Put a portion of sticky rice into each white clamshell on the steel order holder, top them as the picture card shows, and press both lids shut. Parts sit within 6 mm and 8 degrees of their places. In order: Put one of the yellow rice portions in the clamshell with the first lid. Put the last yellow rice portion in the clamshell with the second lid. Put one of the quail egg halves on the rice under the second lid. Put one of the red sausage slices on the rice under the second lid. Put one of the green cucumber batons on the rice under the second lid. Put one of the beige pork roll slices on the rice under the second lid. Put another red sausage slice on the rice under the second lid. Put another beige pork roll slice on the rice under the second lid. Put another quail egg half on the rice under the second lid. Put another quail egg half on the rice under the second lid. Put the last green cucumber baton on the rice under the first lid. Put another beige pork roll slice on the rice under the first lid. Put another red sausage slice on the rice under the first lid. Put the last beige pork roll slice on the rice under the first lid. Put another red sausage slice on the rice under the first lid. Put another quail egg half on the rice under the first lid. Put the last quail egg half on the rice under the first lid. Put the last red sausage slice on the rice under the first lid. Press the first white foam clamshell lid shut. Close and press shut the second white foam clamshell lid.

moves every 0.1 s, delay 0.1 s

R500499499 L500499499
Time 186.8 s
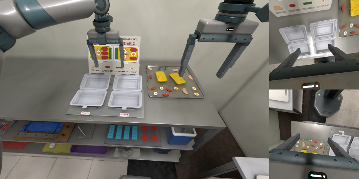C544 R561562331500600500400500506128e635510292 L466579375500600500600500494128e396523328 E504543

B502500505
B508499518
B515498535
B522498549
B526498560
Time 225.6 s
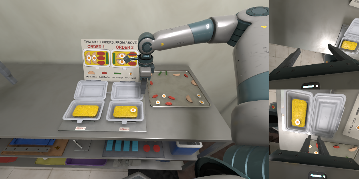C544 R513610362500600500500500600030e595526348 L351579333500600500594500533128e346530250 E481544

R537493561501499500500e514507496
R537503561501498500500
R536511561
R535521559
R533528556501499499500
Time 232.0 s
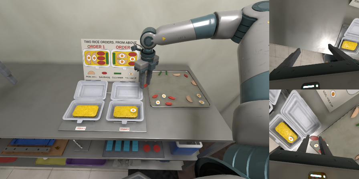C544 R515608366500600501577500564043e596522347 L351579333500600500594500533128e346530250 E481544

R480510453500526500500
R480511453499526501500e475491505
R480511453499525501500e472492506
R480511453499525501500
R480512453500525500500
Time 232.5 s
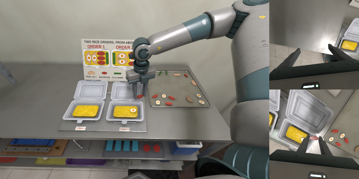C544 R507613348500600501594500533043e587518348 L351579333500600500594500533128e346530250 E481544

R480512453500525500500
R481513456500523500500
R487514467499517500500
R493514481
hold
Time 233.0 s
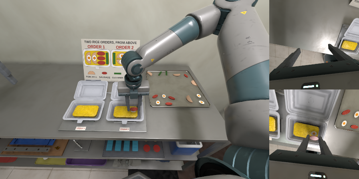C544 R499618330501600501600499501043e573517352 L352579333500600500594500533128e346530250 E481544

hold
hold
R501500499500500501500
R501500499
hold
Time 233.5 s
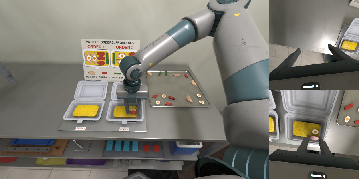C544 R498620329501600500600499499043e572518352 L352579333500600500594500533128e346530250 E481544

hold
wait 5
R502502500
R502505500
R502509500e496504502
R501512499
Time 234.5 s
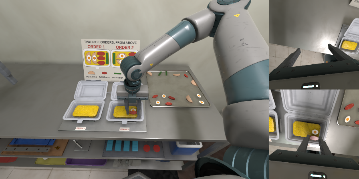C544 R498621329500600500600500499043e572519352 L352579333500600500594500533128e346530250 E481544

R501512500
R501510500
hold
hold
hold
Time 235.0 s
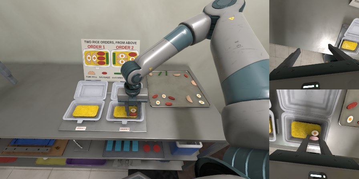C544 R498626330500600500600500499043e571521353 L352579333500600500594500533128e346530250 E481544

R501500499
hold
hold
R501500499500500500507
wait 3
R501495499
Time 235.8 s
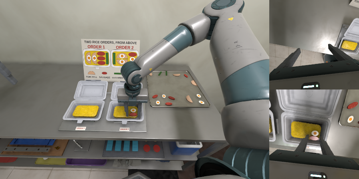C544 R498626329500600500600500499050e571521353 L351579333500600500594500533128e346530250 E481544

R502490499
R505482506500501500500
R512474518500503500500
R519471534500505500500
R527473546500506500500
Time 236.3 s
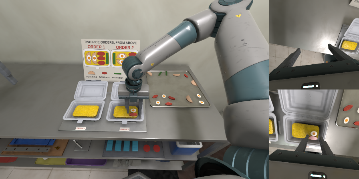C544 R500620333500600500600500497050e574519352 L352579333500600500594500533128e346530250 E481544

R531477555500508500500
R534480559500508500500e541502487
R535482561501509500500
R535482562501509500500
R535483562501509500500
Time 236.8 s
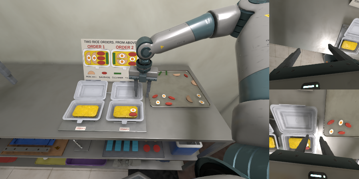C544 R512611354500600500599500487050e591518347 L351579333500600500594500533128e346530250 E481544

R535486562501509500500
R535492563501509500500
R535500563500508499500e509510500
R535507562500508499500
R535513562501509499500
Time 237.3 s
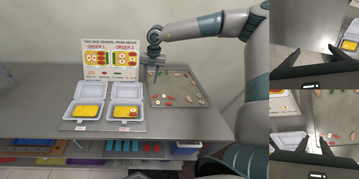C544 R525608379500600499597500475050e600521344 L351579333500600500594500533128e346530250 E481544

R535516562501509500500
R534518562502509500500
R534519562501509500500
R534519562501509499500
R534519562501509499500
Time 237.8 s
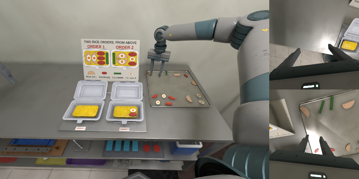C544 R538615404500600499593500464050e600528347 L351579333500600500594500533128e346530250 E481544

R534519561502508500500
R533519560502508500500
R533520559502508500500
R526520549502507499500
R517519532
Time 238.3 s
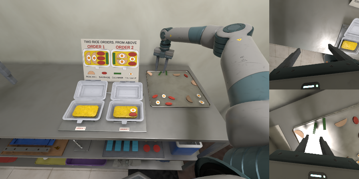C544 R551622428499600499588500453050e591538352 L351579333500600500594500533128e346530250 E481544

R507514515
hold
hold
R500501499
hold
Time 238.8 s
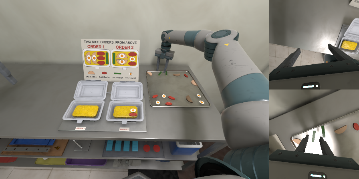C544 R554627434500600500587500451050e585544355 L352579333500600500594500533128e346530250 E481544

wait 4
R500498499
hold
hold
R500501498500500500472
R500504498
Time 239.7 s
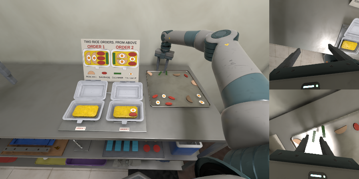C544 R554627434500600500587500451050e585544355 L352579333500600500594500533128e346530250 E481544

R500510498
R500513498
R499513498
R499510498
R500506498
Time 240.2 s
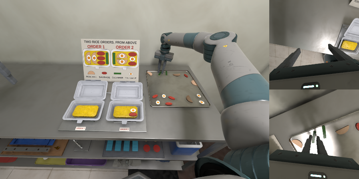C544 R554631434500600500587500451022e585546355 L351579333500600500594500533128e346530250 E481544

hold
hold
hold
R500499499500500500497
R500499499500500500496
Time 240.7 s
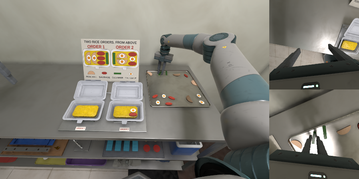C544 R554632433500600500587500451022e585546355 L352579333500600500594500533128e346530250 E481544

hold
R500499499500500500497
hold
R501499498500500501497
hold
